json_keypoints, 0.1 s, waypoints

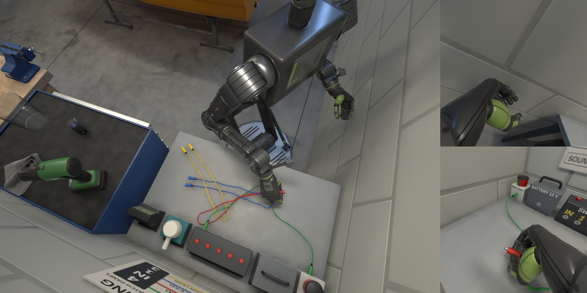R 345 -269 43, 25 40 -88, 77 -63 -7, 2, tips 16 34 106, 19 57 108, 7 45 63, -11 43 55, -22 42 51. L 273 185 81, 61 -66 -45, -66 -73 18, 27, tips 15 -26 124, 21 -68 126, 4 -68 126, -12 -68 122, -28 -71 109. Base. Camera 345 -519 954, -34 19 -92, 62 78 -7
{"right": {"points": [314.3, -316.7, 148.6, 336.5, -261.8, 43.7, 353.2, -275.6, 42.2], "thumb": [16.2, 34.3, 106.1], "index": [18.6, 57.1, 108.3], "middle": [6.6, 45.0, 62.5], "ring": [-10.6, 43.0, 55.4], "little": [-22.0, 41.9, 50.6]}, "left": {"points": [200.3, 264.2, 134.2, 257.9, 168.2, 85.1, 288.6, 202.5, 76.4], "thumb": [15.0, -26.0, 124.3], "index": [21.0, -67.8, 125.6], "middle": [4.1, -67.8, 125.6], "ring": [-12.4, -68.2, 121.7], "little": [-27.6, -70.6, 109.2]}, "base": [0.0, 0.0, 0.000]}

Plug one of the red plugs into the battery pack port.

{"right": {"points": [314.3, -333.5, 149.0, 346.7, -274.7, 49.0, 360.2, -289.3, 46.8], "thumb": [18.5, 43.4, 101.4], "index": [20.4, 47.2, 102.7], "middle": [6.6, 44.9, 62.6], "ring": [-9.9, 42.6, 55.7], "little": [-21.6, 41.9, 50.9]}, "left": {"points": [199.2, 264.3, 133.2, 258.0, 168.7, 84.6, 288.6, 203.3, 76.3], "thumb": [15.1, -26.0, 123.6], "index": [20.9, -68.6, 125.4], "middle": [4.1, -67.2, 125.1], "ring": [-12.5, -69.2, 121.6], "little": [-27.4, -70.0, 109.2]}, "base": [0.2, -0.2, -0.001]}
